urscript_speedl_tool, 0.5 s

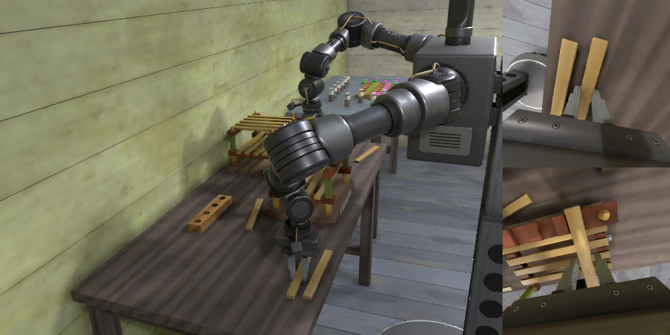R 192 528 1544, 1 100 0, 39 0 92, 31. L 85 700 993, 0 100 0, -94 0 34, 21. Base. Camera 715, -2 37 93, 100 6 0

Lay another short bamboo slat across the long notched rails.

speedl(in_tool([-0.032, 0.102, -0.049, -0.01, 0.00, -0.37]), a=5) # right
rq_move(158) # right
speedl(in_tool([-0.033, 0.007, -0.183, 0.04, 0.01, 0.51]), a=5) # left
rq_move(252) # left
set_base([0.000, 0.000, 0.000])
